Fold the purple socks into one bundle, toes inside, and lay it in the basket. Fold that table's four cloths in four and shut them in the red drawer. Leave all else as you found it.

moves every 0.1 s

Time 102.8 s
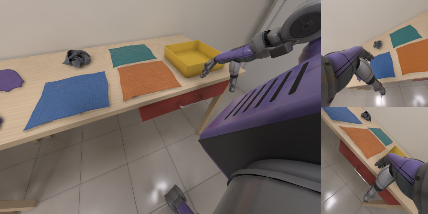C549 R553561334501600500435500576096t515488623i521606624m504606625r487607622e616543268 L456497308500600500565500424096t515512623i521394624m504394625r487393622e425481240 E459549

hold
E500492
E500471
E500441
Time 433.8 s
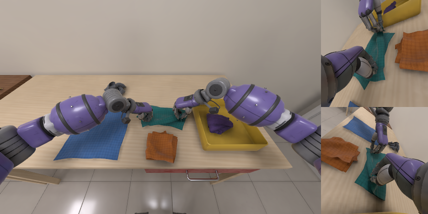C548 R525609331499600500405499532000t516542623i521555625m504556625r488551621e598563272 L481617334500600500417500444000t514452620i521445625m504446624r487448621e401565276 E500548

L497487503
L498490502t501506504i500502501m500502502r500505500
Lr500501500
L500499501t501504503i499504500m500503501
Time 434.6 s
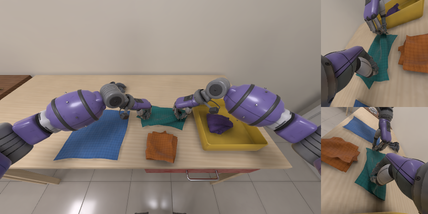C548 R525609331499600500405499532000t516542623i521555625m504556625r488551621e598563272 L480613335500600500419500442000t515457624i521447625m504448625r487449621e401564276 E500548

L499499500500489500500t500508501i500495500m500494500r500492500
L499499500500486500500t500506501i500496500m500496501r500495500
L499499499500485500500t500507500i500494500m500494500r500494500
L500499499500484500500t500503500i500497500m500497500r500497500
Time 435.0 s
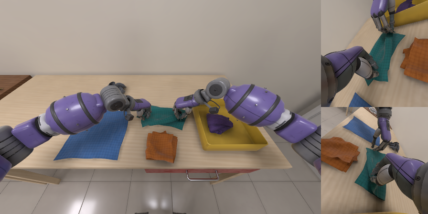C548 R525609331499600500405499532000t516542623i521555625m504556625r488551621e598563272 L480613334500600500432500427007t515464624i521442625m504442625r487442621e401565275 E500548

L500499500500485500500t500506500i500495500m500494500r500494500
L500500500500485500500t500503500i500497500m500497500r500497500
L499500500500485500500t500506500i500494500m500494500r500495500
L500500499500485500500t501503500i500497500m500497500r500498500
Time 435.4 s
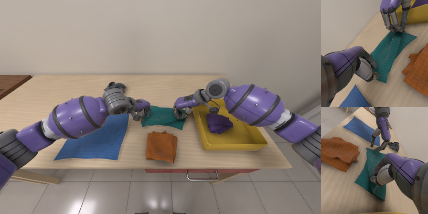C548 R525609331499600500405499532000t516542623i521555625m504556625r488551621e598563272 L479612334500600500450500413018t514469624i521437625m504437625r487436621e402568274 E500548

L500501500500485500500t501505500i500495500m500495500r500495500
L500501500500484500500i500497500m500497500r500497500
L500501500500484500500t500503500i500497500m500497500r500497500
L500502500500485501500t500503500i500497500m500498500r500497500e509505504
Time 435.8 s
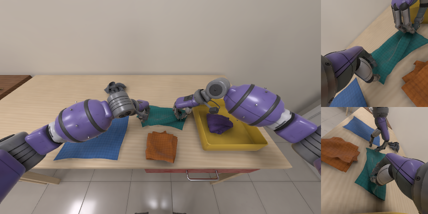C548 R525609331499600500405499532000t516542623i521555625m504556625r488551621e598563272 L479613334501600500471500404027t515474624i521432625m504432625r487432621e406572274 E500548

L500503501500485501500i500498500m500498500
L500504501500485500500t500503500i500498500m500498500r500498500
L500505500500485500500
L500506500500486500500i500499500m500499500r500499500
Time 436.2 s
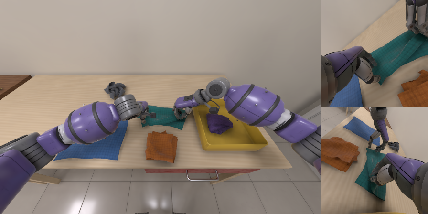C548 R525609331499600500405499532000t516542623i521555625m504556625r488551621e598563272 L479614335500600500494500400032t515477624i521430625m504430625r487429621e410575276 E500548

L500508500500489500500
L500508500500493501500
L500508500
L500507500500499500500
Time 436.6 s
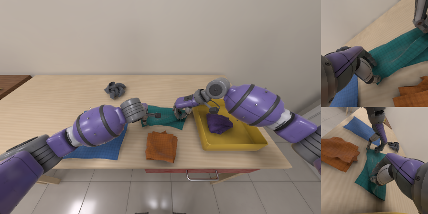C548 R525609331499600500405499532000t516542623i521555625m504556625r488551621e598563272 L479618335500600500505500400033t515477624i521429625m504429625r487429621e413578275 E500548

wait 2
L500500500
hold
L500501500
L500502500
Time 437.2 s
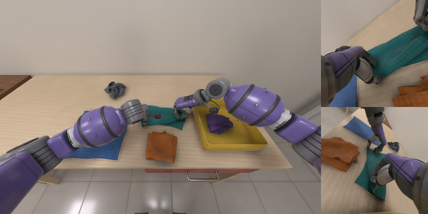C548 R525609331499600500405499532000t516542623i521555625m504556625r488551621e598563272 L479619335500600500506500400033t515477624i521429625m504429625r487429621e413578275 E500548

L500504500
L500504500
L500505499m500499500
L500505499i500499500
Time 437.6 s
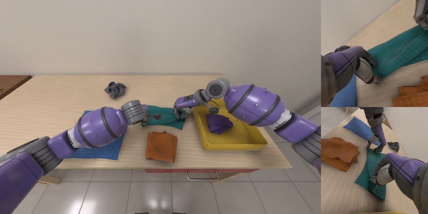C548 R525609331499600500405499532000t516542623i521555625m504556625r488551621e598563272 L479619335500600501506501400033t515478624i521430625m504430625r487429621e413578275 E500548

hold
Lm501498501
hold
Li500498501
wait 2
Lm500498502
L500505500500500500500
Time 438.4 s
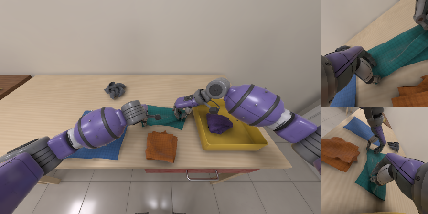C548 R525609331499600500405499532000t516542623i521555625m504556625r488551621e598563272 L479619335500600501506501400033t515478624i521429625m504429625r487429621e413579275 E500548

hold
L500505499500500501500m499497501
L500505499500500501500
L500504499500500500500i500497500
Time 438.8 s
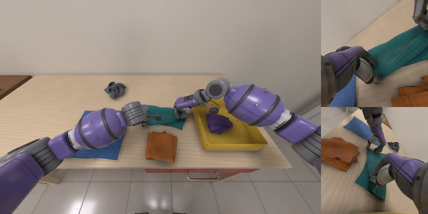C548 R525609331499600500405499532000t516542623i521555625m504556625r488551621e598563272 L479619335500600503506503400033t515478624i521429626m504429625r487429621e413579275 E500548

Lm500497501
hold
Lm500497501
Lt501501501
Li500500501
L499505500t501498500i500503500m500502500r500502500
Lt501494499r500506500
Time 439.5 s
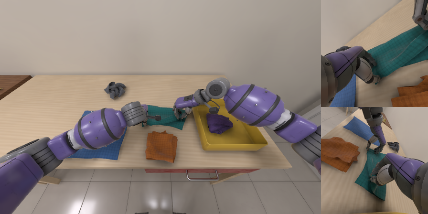C548 R525609331499600500405499532000t516542623i521555625m504556625r488551621e598563272 L479619335500600503506503400033t514477625i521429626m504429625r487430621e413579274 E500548

Lt502487497i500507498m500505499
L499504499t502484496i500508498m500505499
Lt501486496i500508498m500505499r500502500
L500504499i500506499m500504499r500502500
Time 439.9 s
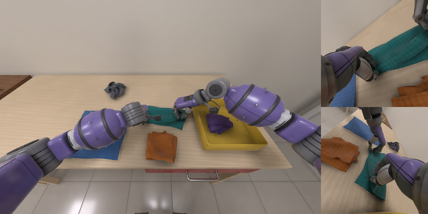C548 R525609331499600500405499532000t516542623i521555625m504556625r488551621e598563272 L479620335500600503506503400009t516460620i521437623m504435624r487435621e413579274 E500548

L500504499r500503500
L500504499t500499501m500502500
Lt500502502i500500501m500501501r500502500
L499505499t500504502i500499501r500502500
Lt499505502r500503500
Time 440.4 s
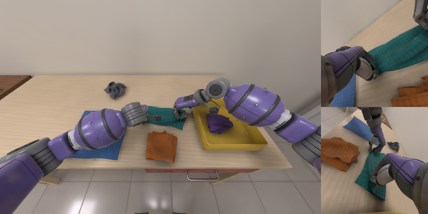C548 R525609331499600500405499532000t516542623i521555625m504556625r488551621e598563272 L479620335500600503506503400007t516460621i521439624m504437624r487438621e413579274 E500548

Lt499505502i500498501m500500501
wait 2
Lt500501500i500499501m500501501r500501500
Lt500495498i500503500m500502500
Lt501490497i500505499m500504500
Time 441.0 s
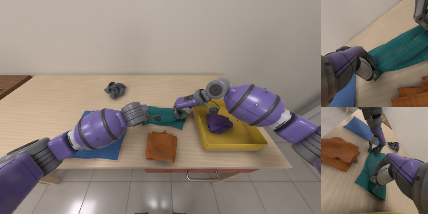C548 R525609331499600500405499532000t516542623i521555625m504556625r488551621e598563272 L479620335500600503506503400008t516462622i521440624m504438624r487441621e413579274 E500548

L500505498t501490497
Li500504499m500503500r500501500
L500505498t501493498i500505499r500502500
Lm500503500
hold
Lt501492497i499506498m500504499r500502500
hold
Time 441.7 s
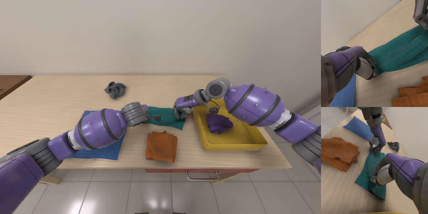C548 R525609331499600500405499532000t516542623i521555625m504556625r488551621e598563272 L479620335500600504506503400001t516458622i521442624m504442624r487444621e413579274 E500548

hold
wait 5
R500499500 L499501499499502501500t501491497
R500497501 L498495501500503501500
R500495501 L498487504502505500500
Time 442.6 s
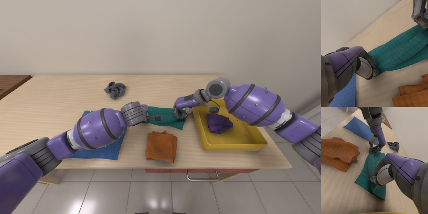C548 R525608331499600500405499532000t516542623i521555625m504556625r488551621e598563272 L479619335499600503503503400000t516457622i520442624m504442624r487445621e412578274 E500548

R499494501 L498481507503506500500i500507498m501503499
R499493501500500499500 L498481508502506500500
R500492502 L497482509503506500500r500501500
R500491504 L498484511504507500500m500504499
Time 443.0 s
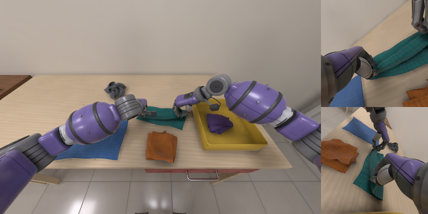C548 R525605332500600500405500532000t516542623i521555625m504556625r488551621e598562273 L478611338500600508494508400000t516457622i521442624m504442624r487445621e410575275 E500548

R500491505 L499485512505507499500t501491496
R501490507 L500486514506507499500
R502489509 L501488516506508499500t501490496i500507498
R502488511 L503489519506508499500
